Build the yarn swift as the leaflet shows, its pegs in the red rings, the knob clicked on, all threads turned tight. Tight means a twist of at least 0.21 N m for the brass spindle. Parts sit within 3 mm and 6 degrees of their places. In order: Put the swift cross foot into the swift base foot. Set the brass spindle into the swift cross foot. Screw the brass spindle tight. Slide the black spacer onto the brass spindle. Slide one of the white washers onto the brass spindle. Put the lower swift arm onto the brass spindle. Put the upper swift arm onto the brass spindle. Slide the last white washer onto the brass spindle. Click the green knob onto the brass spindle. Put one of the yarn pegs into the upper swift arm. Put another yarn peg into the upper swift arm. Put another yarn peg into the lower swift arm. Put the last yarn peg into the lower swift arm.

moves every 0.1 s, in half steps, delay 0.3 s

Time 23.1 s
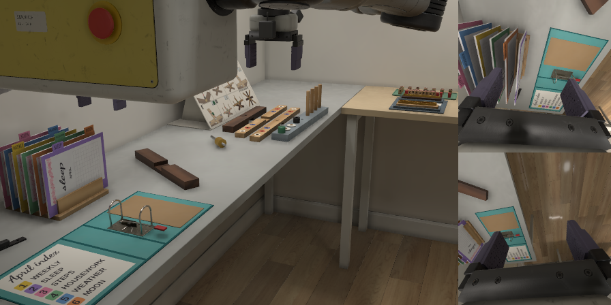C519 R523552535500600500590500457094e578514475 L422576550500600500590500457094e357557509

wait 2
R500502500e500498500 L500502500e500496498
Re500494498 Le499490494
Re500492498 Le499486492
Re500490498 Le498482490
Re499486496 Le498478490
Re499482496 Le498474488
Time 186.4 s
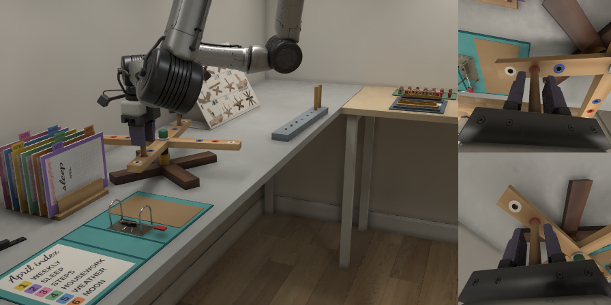C519 R459601632501600500566499425030e540559644 L444601558500600500544500590030e471549482

R500430502e489498510 L500436498
R505436509e492496515 L497440496498502500500
R517452530500498500500 L490448487500506500500
R528470552500496500500 L480456475500512500500
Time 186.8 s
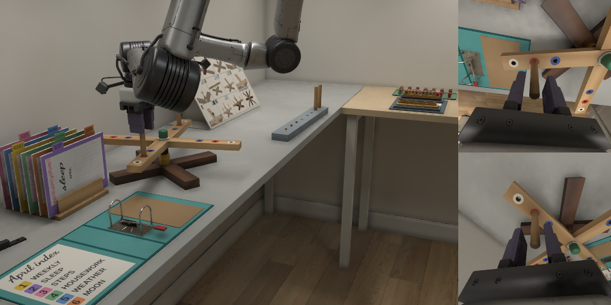C519 R459590632500600500566500425030e539559644 L443592558500600500544500590030e470548481

R542488576500496500500 L468464450500522498500
R551500591500494500500e558486560 L453470432500530498500
R556508599500492500500e565480567 L443478420500534500500
R558510598500492500500e568476562 L442484416500536500500
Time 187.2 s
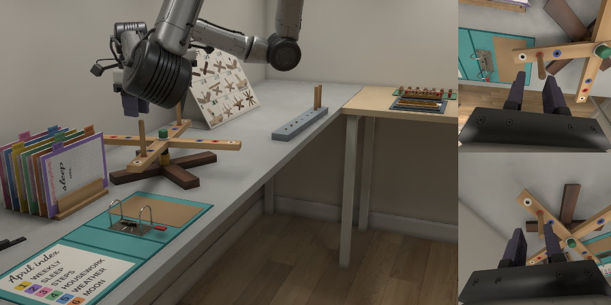C519 R463581639500600500567500426030e540558649 L441581555500600500550500587030e466545478

R564510597500494498500e571472556 L442486414500538500500
R565510595500494500500e573466551 L440486414500538500500
R567510595500494500500e574462549 L440486414500536500500
R569510592500492500500 L440488414500536500500
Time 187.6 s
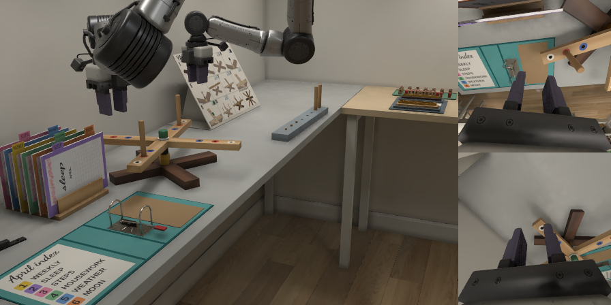C519 R475583660500600500571500429030e553554661 L429577538500600500570500571030e459532463

R573510590500492500500 L442490416500536500500
R576510587502494500500 L445494422500536500500
R580510585502494500500 L453504432500530500500
R582510582500492500500 L461514445498524500500
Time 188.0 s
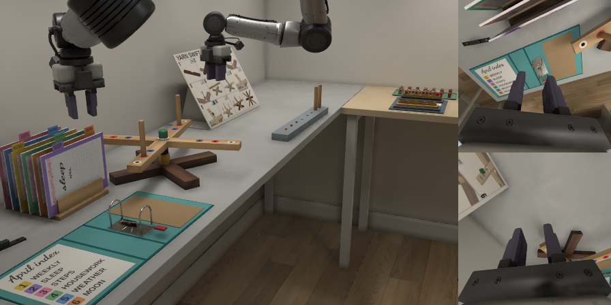C519 R489585680500600499574500433030e569546672 L417574520501600500587499550030e455513450

R583510578500492500500e567444526 L479520467498516500500
R587510578500494500500 L490520485
R588510573500494498500 L497512496
R592510569500492498500
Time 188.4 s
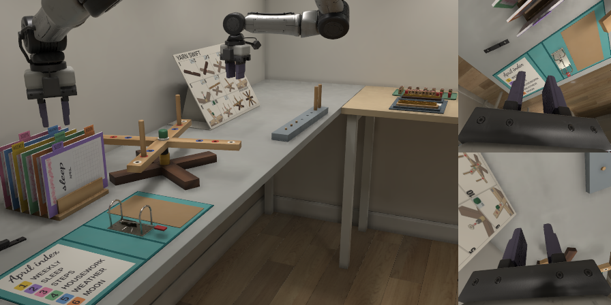C519 R506587697500600499578500437030e584537678 L407575507501600500595500531030e453501445

R593510566502492500500 L500500500500500502500
R595510564502494500500
R597510562500494500500
R598510560500492500500
